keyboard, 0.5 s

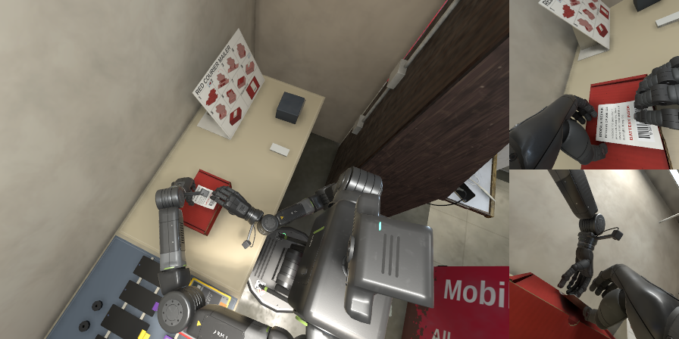R -130 898 248, -76 46 45, -41 -89 22, 30, tips 15 24 124, 21 69 125, 4 68 125, -12 69 121, -28 71 109. L -231 917 269, 6 98 -17, 13 -17 -98, 52, tips 15 -13 124, 21 -80 125, 4 -81 125, -12 -80 121, -28 -83 109. Base. Camera 1873, 2 92 39, 100 -2 0

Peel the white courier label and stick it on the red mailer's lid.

R> a2 f1 s1 x1 thumb 0 1 0 L> z4
